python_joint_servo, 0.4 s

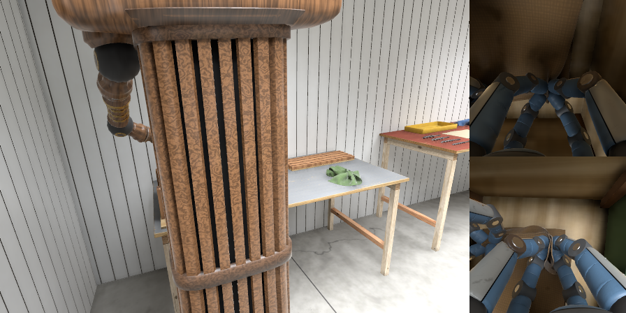R joints 1 61 -118 79 51 -90 -42, 556 -1 55, 23 -49 -84, -67 55 -50, 4, tips 0 -10 179, 12 5 181, 1 13 183, -9 -2 183. L joints 16 59 -105 69 64 -67 -75, 668 0 49, 0 0 -100, 73 69 0, 9, tips 0 14 174, 13 0 173, 1 -14 174, -9 3 172. Torso joints 534. Base. Camera -793 174 683, 91 -28 -30, -31 -95 -7
right.servo_j([0.020, 1.069, -2.066, 1.371, 0.889, -1.578, -0.727])
right.gripper.move(0.004)
right.move_thumb(0.000, -0.010, 0.179)
right.move_index(0.012, 0.005, 0.181)
right.move_middle(0.001, 0.013, 0.183)
right.move_ring(-0.009, -0.002, 0.183)
left.servo_j([0.287, 1.034, -1.833, 1.200, 1.124, -1.169, -1.303])
left.gripper.move(0.009)
left.move_thumb(0.000, 0.014, 0.174)
left.move_index(0.013, 0.000, 0.173)
left.move_middle(0.001, -0.014, 0.174)
left.move_ring(-0.009, 0.003, 0.172)
torso.move(0.534)
base.move(0.000, 0.000, 0.000)

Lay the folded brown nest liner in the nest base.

right.servo_j([0.028, 1.064, -2.072, 1.371, 0.885, -1.572, -0.727])
right.gripper.move(0.000)
right.move_thumb(0.000, 0.022, 0.155)
right.move_index(-0.038, 0.000, 0.138)
right.move_middle(0.000, -0.039, 0.137)
right.move_ring(0.042, 0.000, 0.138)
left.servo_j([0.269, 1.025, -1.827, 1.175, 1.121, -1.159, -1.308])
left.gripper.move(0.000)
left.move_thumb(0.000, -0.007, 0.159)
left.move_index(-0.017, 0.000, 0.151)
left.move_middle(0.000, 0.018, 0.150)
left.move_ring(0.018, 0.000, 0.150)
